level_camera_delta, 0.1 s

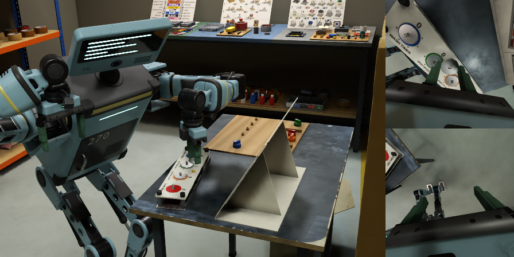R -387 512 1224, -1 100 0, -67 -1 -74, 109. L -22 687 1444, 0 100 1, 43 1 -90, 40. Base. Camera 776, -1 37 93, 100 4 0

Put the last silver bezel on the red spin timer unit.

R500500500500500500500 L475498452499500500490 B500500500
